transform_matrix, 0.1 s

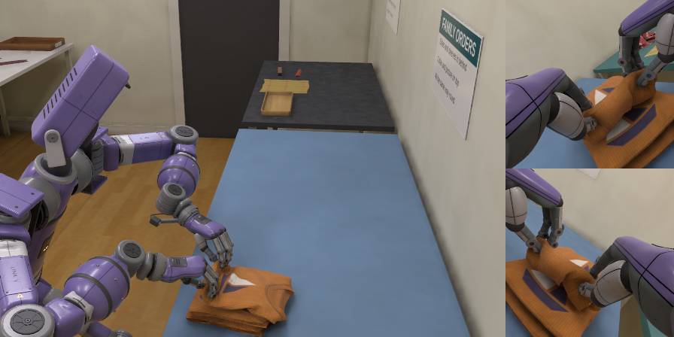R 498 -60 889, 37 24 -90, 84 32 44, 0, tips 22 46 122, 19 62 127, 3 55 124, -12 52 122. L 501 50 888, 37 -24 -90, -84 31 -44, 0, tips 14 -45 122, 20 -61 126, 5 -60 126, -13 -53 122. Base. Camera 824 -1111 1720, -18 89 -42, 98 19 0
right matrix: -0.396 0.839 0.372 0.498 0.914 0.323 0.245 -0.060 0.085 0.437 -0.895 0.889; gripper: 0.000; thumb: 0.022 0.046 0.122; index: 0.019 0.062 0.127; middle: 0.003 0.055 0.124; ring: -0.012 0.052 0.122
left matrix: -0.384 -0.844 0.374 0.501 -0.919 0.311 -0.241 0.050 0.087 -0.437 -0.895 0.888; gripper: 0.000; thumb: 0.014 -0.045 0.122; index: 0.020 -0.061 0.126; middle: 0.005 -0.060 0.126; ring: -0.013 -0.053 0.122
base: 0.000 0.000 0.000

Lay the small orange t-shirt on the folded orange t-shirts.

right matrix: -0.396 0.840 0.371 0.494 0.914 0.323 0.244 -0.060 0.085 0.436 -0.896 0.887; thumb: 0.021 0.078 0.101; index: 0.020 0.032 0.113; middle: 0.004 0.045 0.119; ring: -0.012 0.051 0.122
left matrix: -0.384 -0.844 0.374 0.497 -0.919 0.311 -0.241 0.050 0.088 -0.437 -0.895 0.886; thumb: 0.021 -0.077 0.102; index: 0.020 -0.032 0.113; middle: 0.005 -0.045 0.119; ring: -0.013 -0.052 0.121
